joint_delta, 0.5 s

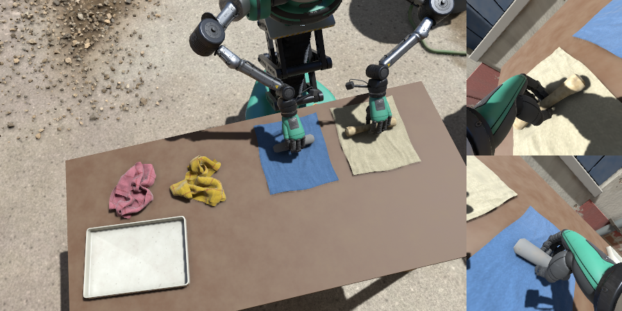R joints -61 135 45 114 40 -46 94, 535 -158 833, 7 1 -100, 100 6 7, 31, tips 15 23 124, 21 69 125, 4 69 125, -12 69 121, -28 66 109. L joints 76 52 -87 113 31 -64 71, 535 138 825, 8 0 -100, -99 6 -8, 24, tips 15 -26 124, 21 -65 125, 5 -65 125, -13 -64 122, -27 -64 109. Torso joints 227. Base. Camera 1146 -445 2154, -42 3 -91, 21 97 -7

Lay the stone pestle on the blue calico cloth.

R485505500493485502511485t500528492i499484495m501492498r500497499l500500500 L500500500501500499500485t501482495i500512496m500502499r500503499 B500500500
